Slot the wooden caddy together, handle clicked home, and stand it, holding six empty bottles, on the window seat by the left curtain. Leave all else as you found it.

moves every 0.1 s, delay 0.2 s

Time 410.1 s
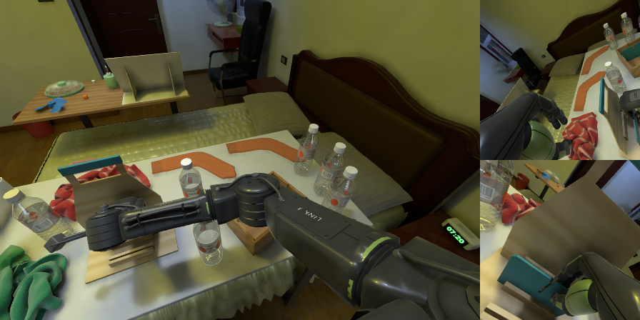C543 R422635327495599512464487592001t515538625i524554626m507554626r490540566l479539560e510585312 L375552327507599511448513416023t515472624i524435626m506434626r490459566l478461559e373543238

Rt506541475i495480489m497479486r500500497
Rr500500497l501500497
Rm497478487r500500497
Rt506539477r500500497l501501497
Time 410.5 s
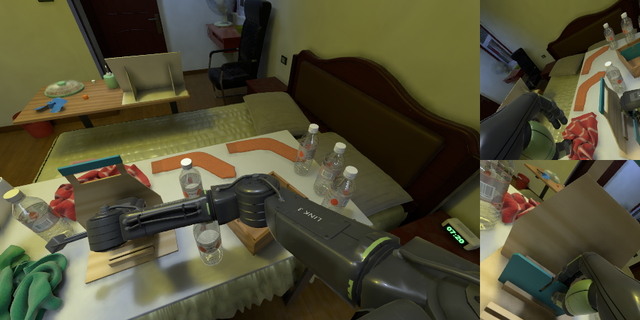C543 R422636327495599512464487592000t515541624i523554625m507554626r490540563l479539557e510585312 L375553327507599511448513416023t515472624i524435626m506434626r490459566l478461559e373543238

R501498499r500500497
R501496499
R501487499m497478486r500501497l500500498e498490503
R501476499e498486505
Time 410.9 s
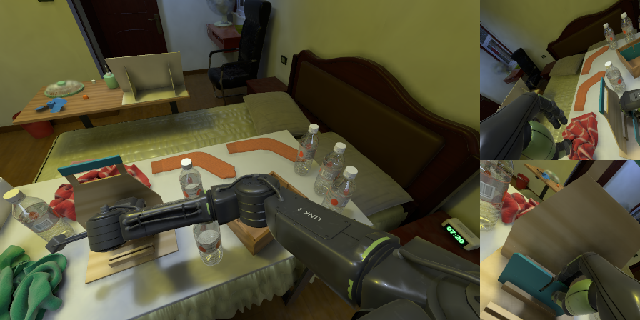C543 R422635327495599512464487592000t515541624i523554625m507553626r490540560l479540554e510585312 L375553327507599511448513416023t515472624i524435626m506434626r490459566l478461559e373543238

R503469499500497500500
R506466497500493500500r499501499l500501499
R513461494500488500500
R519458491501484500500
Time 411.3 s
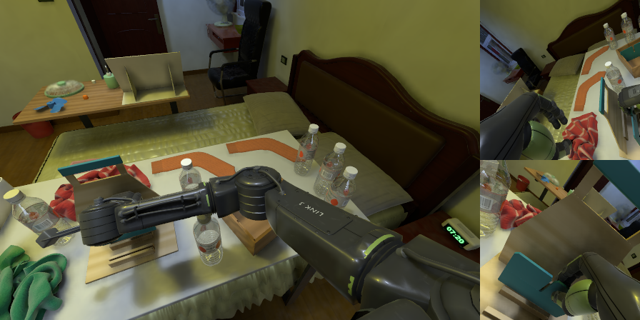C543 R423623327495599512459487590000t515541624i523554625m506553626r490541557l479540552e512579316 L375553327507599511448513416023t515472624i524435626m506434626r490459566l478461559e373543238

R524458490501482500500r500501499l500501499e529479520
R527459489500482500500
R529460488500482500500
R531462487501482499500
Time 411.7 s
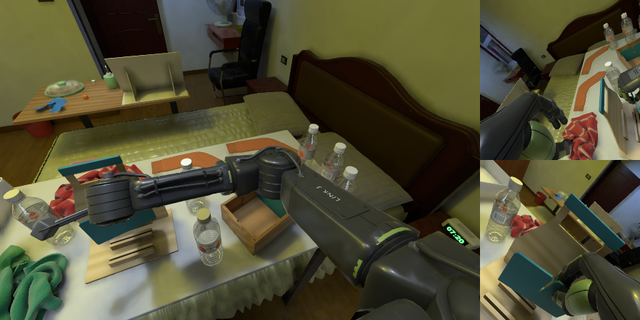C543 R430608323492599512440486579000t515541624i523554625m506553626r490542557l478541551e524571325 L375553327507599511448513416023t515472624i524435626m506434626r490459566l478461559e373543238

R533464488501482499500
R535464489500481499500
R537466490500481500500e539482507
R539468491500482500500
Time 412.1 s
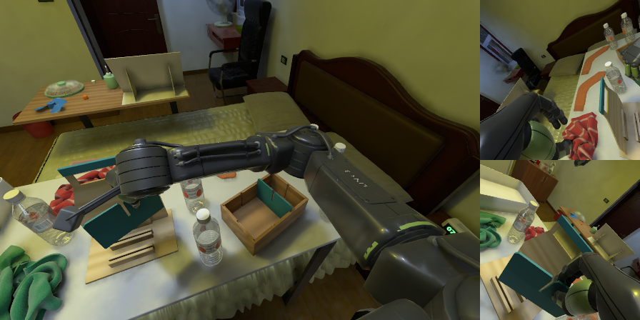C543 R443592318490599511421486560000t515541624i523554625m506553626r490542556l478542551e539564330 L375553327507599511448513416023t515472624i524435626m506434626r490459566l478461559e372543238

R541470492500482500500
R542472494500482499500
R544477497500482499500
R546482500500481500500
